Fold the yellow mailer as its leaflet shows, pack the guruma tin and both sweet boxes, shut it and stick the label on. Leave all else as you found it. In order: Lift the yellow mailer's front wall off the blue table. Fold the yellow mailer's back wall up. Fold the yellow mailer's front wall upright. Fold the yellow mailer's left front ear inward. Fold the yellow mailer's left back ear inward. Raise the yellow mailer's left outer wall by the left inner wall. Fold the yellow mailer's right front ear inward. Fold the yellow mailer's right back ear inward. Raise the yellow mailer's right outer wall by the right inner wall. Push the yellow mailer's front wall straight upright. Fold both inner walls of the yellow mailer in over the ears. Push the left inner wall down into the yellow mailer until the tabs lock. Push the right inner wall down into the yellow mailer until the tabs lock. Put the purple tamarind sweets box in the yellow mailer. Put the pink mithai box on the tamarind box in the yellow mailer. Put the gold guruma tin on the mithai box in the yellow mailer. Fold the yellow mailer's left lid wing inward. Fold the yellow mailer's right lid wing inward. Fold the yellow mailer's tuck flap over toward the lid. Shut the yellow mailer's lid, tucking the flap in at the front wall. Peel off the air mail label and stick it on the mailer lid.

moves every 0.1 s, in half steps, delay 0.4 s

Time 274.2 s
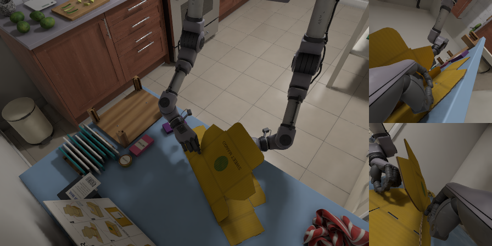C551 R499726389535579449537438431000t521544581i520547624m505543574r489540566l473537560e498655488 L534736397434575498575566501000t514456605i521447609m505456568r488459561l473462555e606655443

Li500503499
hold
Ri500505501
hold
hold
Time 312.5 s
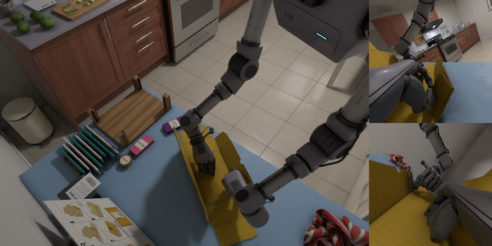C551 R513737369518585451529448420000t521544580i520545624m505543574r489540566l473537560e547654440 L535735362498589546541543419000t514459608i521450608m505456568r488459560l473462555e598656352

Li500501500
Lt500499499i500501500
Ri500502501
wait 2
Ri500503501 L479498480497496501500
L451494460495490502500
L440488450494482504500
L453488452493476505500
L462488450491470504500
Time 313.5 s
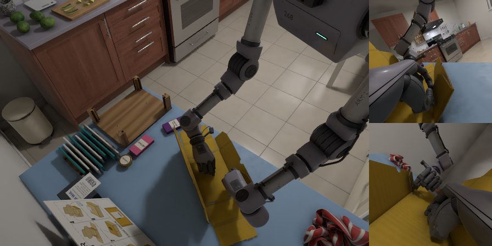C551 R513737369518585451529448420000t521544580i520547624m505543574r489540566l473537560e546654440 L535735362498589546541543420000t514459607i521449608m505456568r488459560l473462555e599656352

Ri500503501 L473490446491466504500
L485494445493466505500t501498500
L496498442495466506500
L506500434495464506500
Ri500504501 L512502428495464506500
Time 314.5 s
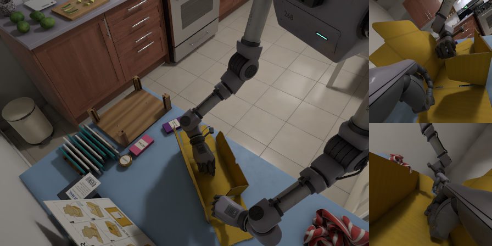C551 R513737369518585451529448420000t521544580i520547624m505543574r489540566l473537560e546654440 L518731330470592526575540447000t515459608i521449609m505456568r488459560l473462555e605655342

L444508456499494502500
L430508470
L428506479
Ri500505501 L450504506
Ri500506501 L477506533
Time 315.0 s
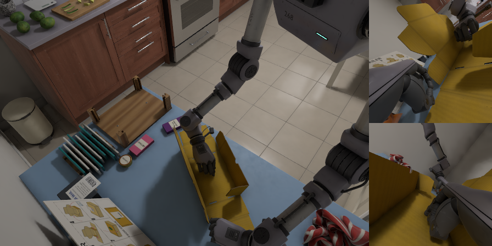C551 R513737369518585451529448420000t521544580i520546624m505543574r489540566l473537560e546654440 L511733311463591518582541461000t515459608i521449609m505456568r488459560l473462555e602653332

L496510547
Ri501507502 L499504547i500502499
Ri501507502 L519504538
Ri501508502 L544504529
Ri501508502 L558504522499502502500
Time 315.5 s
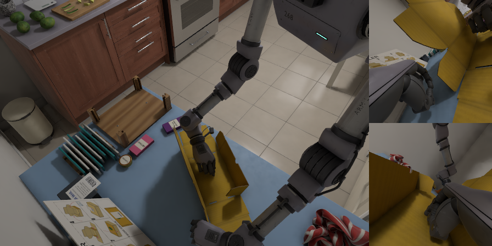C551 R513737369518585451529448420000t521544580i520547624m505543574r489540566l473537560e547654440 L497735313463591518582541461000t515459608i521449609m505456568r488459560l473462555e581646327

Ri501509502 L561502521
L555502530500504504500
Ri501510502 L547504539498506508500
L538504546496510512500t502493496i500507496r500500501
Ri501510502 L530502551496512513500t503486492i499512492m500500499r500499500
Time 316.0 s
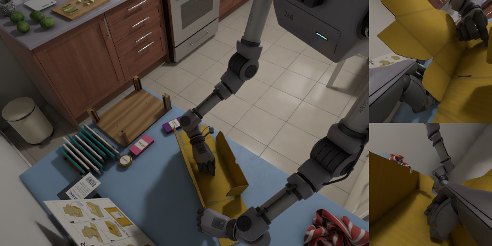C551 R513737370518585451529448420000t521544580i520547624m505543574r489540566l473537560e546654440 L504735322462591517582542460000t514459608i521449609m505456568r488459560l473462555e593653337

Ri501511502 L520502555495512515500t504481488i499517487m500499498r500499498l500499498
L512504569496516516500m500500497
L495504572494516517500t505488494i499509493m500500497r500499497l500499498
Ri501509502 L481500547491514518500t505496500i500503499m500500499r500500499
Ri501507501 L472500538492514516500t504505505i501494505m500500503r500501503l500501502
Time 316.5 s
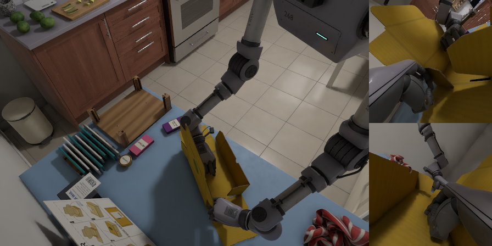C551 R514737369519585451529448420000t521544580i520548625m505543574r489540566l473537560e547654440 L513735331455588517575548453000t513458607i521452608m505456567r488458560l473461555e606656344

L467500530491514513500t503505503i500494503m500501506r500502505l500502504
L467500521492512512500t503504502m500501507r500502506l500501505
Ri501507501 L473500513495510511500t503503501i500497501m500500505r500501504l500501504
Ri501506501 L472500506496508507500t503501500i500499500
L471500499497506505500i500501499m500500499r500499500l500500499
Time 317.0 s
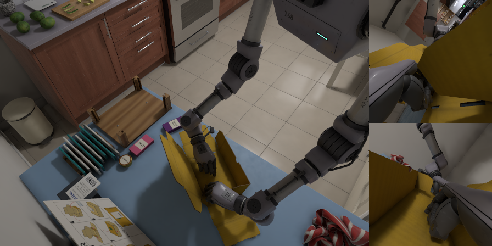C551 R514737370518585451529448420000t521544580i521551626m505543574r489540566l473537560e547654440 L508735347444581519559555441000t512454607i521452609m505456567r488459560l473461554e603656349

L481500497t502497498i500503498m500500498r500499498
Lt503492495i500507495m500500497r500500497l500500498
Ri501506501 Lt502498499i500502499m500500497r500500497l500500498
Lt501500500i500499500m500500497r500500497l500500498
Lm500500497r500499498l500499498
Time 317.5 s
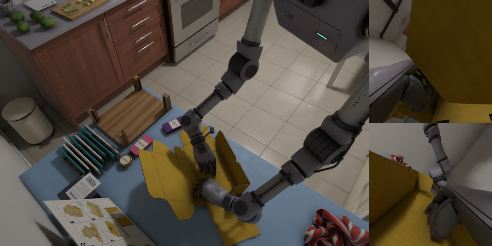C551 R514737370518585451529448420000t521544580i521551626m505543574r489540566l473537560e547654440 L500734350439577521550557434000t513457608i521450609m505457572r489459564l473462558e592654347

Ri500505501 Lm500499499
hold
Lm500500501
Lt501500500r500500501
Ll500500501
Lt501501500
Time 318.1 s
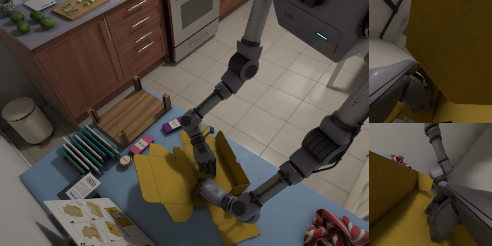C551 R514737370518585451529448420000t521544580i521550626m505543574r489540566l473537560e547654440 L499734350439577521550557434000t513457607i521449608m505456567r488458560l473461554e590654347

hold
Ri500505501 L506502496
L509502496
hold
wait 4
Ri500505501
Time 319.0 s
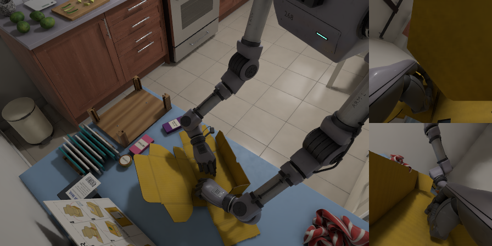C551 R514737370518585451529448420000t521544580i521550625m505543574r489540566l473537560e547654440 L500735349439577521550557435000t513458607i521449608m505456568r488458560l473461555e591654346

L508500497
L530494497501498494500
L556486499504498488500t501499500
L567476504507502486500
L563462504509508487500
L554450500509514482500
L548444488507516477500
L540452469502516474500t501503500i500497500m500500502r500501501l500500501
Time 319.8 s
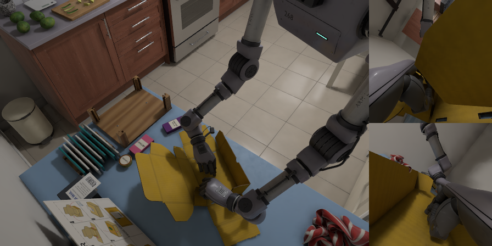C551 R514737370518585451529448420000t521544580i521550625m505543574r489540566l473537560e547654440 L506733350443579521553555436000t513458607i521449608m505456568r488458560l473461555e599656350

Ri500504501 L538462447497514474500t501504501i500496501m500500504r500501504l500501503
L537478427494512477500t501509501i501491501m500500506r500501505l500501504
L538496416492512480500t501505501i501495501
L531514411490512484500t501506500i501495500
L525530410488514487500t501506500i501494500r500500501
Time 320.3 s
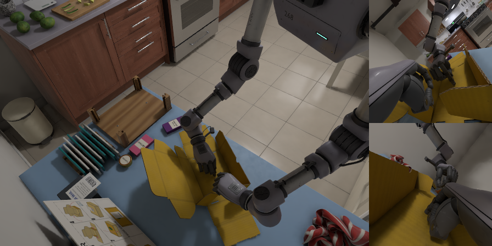C551 R514737370518585451529448420000t521544580i521550625m505543574r489540566l473537560e547654440 L520720348461587531555549432000t513458607i521448608m505456568r488459561l473461555e613657351

L522538411487514491500t500509501i501492500
L521540414487512491500t500510501i501491500
L518544424488512492500t501509499i501490500
L515544434490510493500t501509499i501490500
L512542459t501507500
